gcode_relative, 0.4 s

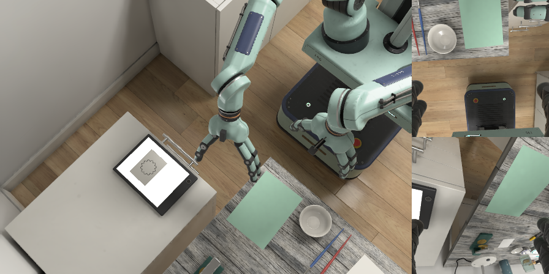R 779 -112 169, 41 36 -84, -37 91 21, 152, tips 0 -92 176, 15 90 178, -15 90 178. L 601 64 294, 0 0 -100, 0 -100 0, 152, tips 0 92 177, 15 -91 178, -15 -91 178. Camera 1092 110 1534, -23 -23 -95, -68 73 -1

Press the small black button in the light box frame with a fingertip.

T1 G91 G1 X-4.7 Y0.0 Z2.4
